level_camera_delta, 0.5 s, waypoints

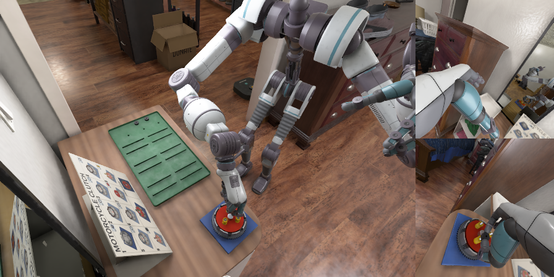R 118 806 405, -15 98 -9, 37 -3 -93, 9, tips 24 36 133, 27 76 136, 9 55 78. L 381 342 382, -82 54 -19, -17 9 98, 119, tips 21 13 152, 30 -130 154, 6 -130 154. Base. Camera 899, 4 73 68, 100 -5 0

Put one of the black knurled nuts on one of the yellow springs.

R500504500500500500491t500504499i500496498m500500500 L500499500500500500500 B500500500
